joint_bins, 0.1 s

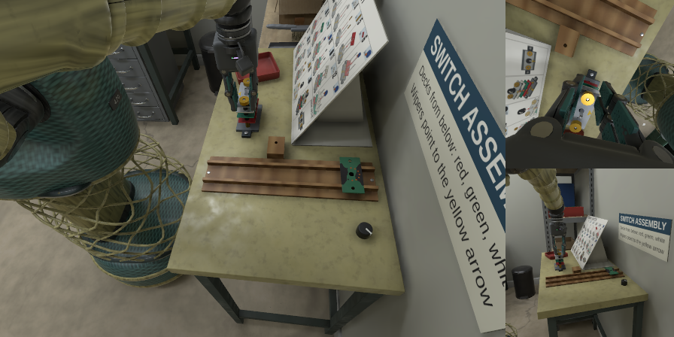R joints 132 34 63 124 -62 -72 -15, 550 -48 114, 0 0 -100, -100 -3 0, 30. Torso joints 427. Camera 643 -550 521, -11 59 -80, 99 7 -8

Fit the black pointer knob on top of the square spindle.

130 132 127 124 130 123 120 95 128
